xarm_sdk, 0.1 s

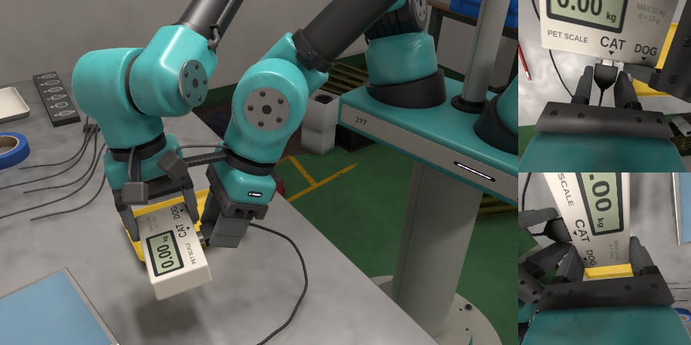R 773 -5 118, -8 19 -98, 92 -37 -14, 70. L 723 58 112, 34 -15 -93, -37 -93 2, 36. Camera 1029 496 549, -54 -64 -55, -76 65 -1
right.set_servo_cartesian([772.7, -4.9, 118.0, -171.8, -8.3, 67.1])
right.set_gripper_position(633)
left.set_servo_cartesian([722.7, 57.6, 112.5, 178.8, -21.6, -21.0])
left.set_gripper_position(321)

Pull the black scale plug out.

right.set_servo_cartesian([772.8, -4.9, 118.8, -171.8, -8.4, 67.1])
right.set_gripper_position(543)
left.set_gripper_position(0)
